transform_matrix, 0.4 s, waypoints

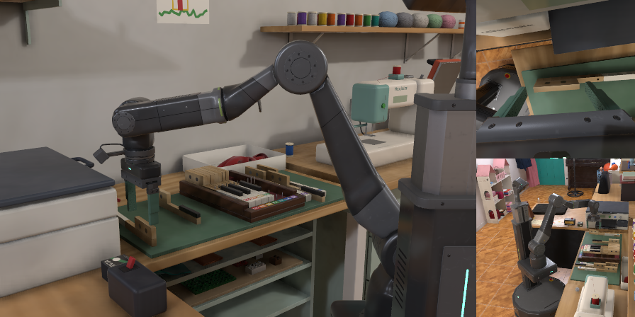R 172 568 80, 0 0 -100, 81 59 0, 103. Base. Camera -905 351 469, 97 0 -24, 0 -100 0
matrix: -0.586 0.810 -0.002 0.172 0.810 0.586 -0.003 0.568 -0.001 -0.003 -1.000 0.080; gripper: 0.103
base: 0.000 0.000 0.000

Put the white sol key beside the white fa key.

matrix: -0.586 0.810 -0.002 0.173 0.810 0.586 -0.003 0.567 -0.001 -0.003 -1.000 0.049
